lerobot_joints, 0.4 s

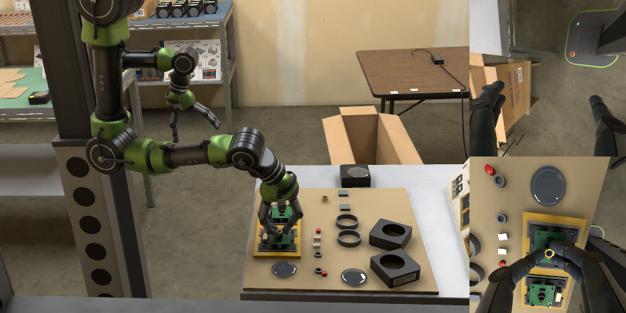R joints 12 -15 117 17 -65 154, 424 -264 989, 0 0 -100, -98 -21 0, 7, tips 0 -13 145, 12 12 146, -12 11 146. L joints 0 -57 145 0 -108 0, 136 220 1031, 34 0 -94, -94 0 -34, 126, tips 0 75 145, 12 -74 147, -12 -74 147. Torso joints 811. Base. Camera 489 -1397 1762, -13 88 -45, 99 11 -6
{"right_j1.pos": 12.0, "right_j2.pos": -15.1, "right_j3.pos": 116.6, "right_j4.pos": 17.0, "right_j5.pos": -65.3, "right_j6.pos": 153.7, "right_grip.pos": 6, "right_thumb_x.pos": 0.0, "right_thumb_y.pos": -12.8, "right_thumb_z.pos": 144.7, "right_index_x.pos": 11.5, "right_index_y.pos": 11.6, "right_index_z.pos": 145.6, "right_middle_x.pos": -11.5, "right_middle_y.pos": 11.5, "right_middle_z.pos": 145.6, "left_j1.pos": 0.2, "left_j2.pos": -56.8, "left_j3.pos": 144.6, "left_j4.pos": 0.0, "left_j5.pos": -108.1, "left_j6.pos": -0.4, "left_grip.pos": 100, "left_thumb_x.pos": 0.0, "left_thumb_y.pos": 75.2, "left_thumb_z.pos": 145.4, "left_index_x.pos": 11.5, "left_index_y.pos": -74.1, "left_index_z.pos": 146.5, "left_middle_x.pos": -11.5, "left_middle_y.pos": -74.1, "left_middle_z.pos": 146.5, "t1.pos": 810.9, "forward.pos": 0.0, "left.pos": 0.0, "turn_left.pos": 0.0}

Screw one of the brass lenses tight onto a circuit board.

{"right_j1.pos": 18.7, "right_j2.pos": -7.3, "right_j3.pos": 109.7, "right_j4.pos": 40.2, "right_j5.pos": -96.4, "right_j6.pos": 101.4, "right_grip.pos": 8, "right_thumb_x.pos": 0.0, "right_thumb_y.pos": -15.3, "right_thumb_z.pos": 144.6, "right_index_x.pos": 11.5, "right_index_y.pos": 13.2, "right_index_z.pos": 146.1, "right_middle_x.pos": -11.5, "right_middle_y.pos": 13.1, "right_middle_z.pos": 146.1, "left_j1.pos": 0.2, "left_j2.pos": -56.8, "left_j3.pos": 144.6, "left_j4.pos": 0.0, "left_j5.pos": -108.1, "left_j6.pos": -0.4, "left_grip.pos": 100, "left_thumb_x.pos": 0.0, "left_thumb_y.pos": 75.2, "left_thumb_z.pos": 145.4, "left_index_x.pos": 11.5, "left_index_y.pos": -74.1, "left_index_z.pos": 146.5, "left_middle_x.pos": -11.5, "left_middle_y.pos": -74.1, "left_middle_z.pos": 146.5, "t1.pos": 810.9, "forward.pos": 0.0, "left.pos": 0.1, "turn_left.pos": 0.0}
